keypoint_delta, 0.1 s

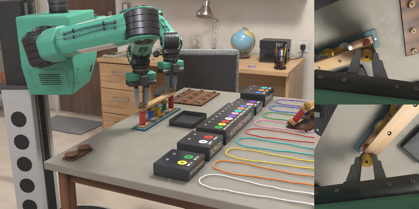R -70 463 1665, 0 100 0, 93 0 36, 24. L 51 464 1894, 0 100 0, 84 1 55, 24. Base. Camera 569, -1 27 96, 100 2 0

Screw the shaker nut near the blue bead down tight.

R500501499509499518492499482 L500500500495499482505499522 B500500500
